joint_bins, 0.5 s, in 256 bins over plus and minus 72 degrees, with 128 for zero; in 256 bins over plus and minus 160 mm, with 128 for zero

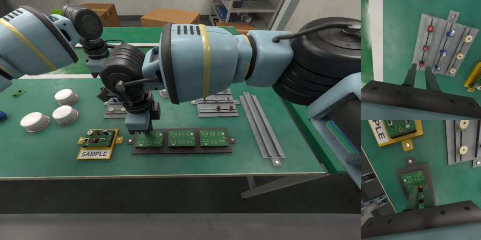R joints 133 -2 -96 89 -83 84 0, 444 97 45, -1 0 -100, 100 1 -1, 11. L joints 124 34 -82 70 86 -95 -53, 647 257 55, 0 0 -100, -100 -1 0, 23. Torso joints 259. Base. Head 0 54. Camera 231 0 399, 58 0 -81, 0 -100 0

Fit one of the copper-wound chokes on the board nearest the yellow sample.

127 128 127 128 127 127 128 20 125 129 128 129 126 131 129 54 128 128 128 128 128 128
